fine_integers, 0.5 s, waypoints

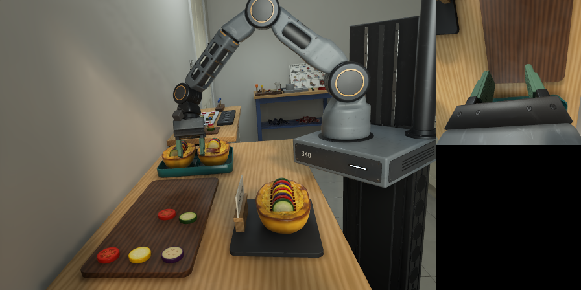R 453 -270 968, 26 37 -89, 81 -58 0, 58. Base. Camera 902 586 1253, -52 -81 -27, -82 56 -10
45339,-26969,96828,-25488,-13087,-6018,5787,0,0,0

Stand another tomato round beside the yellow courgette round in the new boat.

61075,-14164,92674,-21746,-11705,-10927,5787,22,0,0
